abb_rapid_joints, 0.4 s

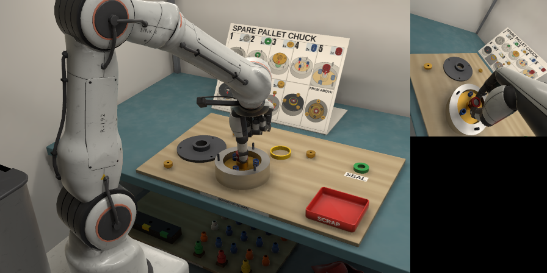R joints 17 3 125 39 40 -94, 554 -36 86, 0 0 -100, 87 49 0, 12, tips 21 43 176, 22 89 178, 10 64 89, -14 60 80, -31 59 72. Torso joints 481. Base. Camera -450 -595 776, 72 49 -49, 53 -85 -6
MoveAbsJ [17.1,3.4,125.0,39.1,40.3,-94.4], vmax, fine, tool0;
g_MoveTo 12.4;
Set_thumb [21.1,42.9,176.4];
Set_index [21.6,89.2,178.0];
Set_middle [9.5,64.1,88.5];
Set_ring [-14.2,60.5,79.8];
Set_little [-31.1,59.2,72.3];
Set_torso [481.3];
Set_base [0.0,0.0,0.0];

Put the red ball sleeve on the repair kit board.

MoveAbsJ [17.2,1.7,123.5,35.1,42.9,-91.1], vmax, fine, tool0;
g_MoveTo 0.0;
Set_thumb [22.2,51.8,174.3];
Set_index [22.8,80.3,175.7];
Set_middle [9.4,64.2,88.4];
Set_ring [-14.2,60.0,80.0];
Set_little [-30.2,58.7,72.7];
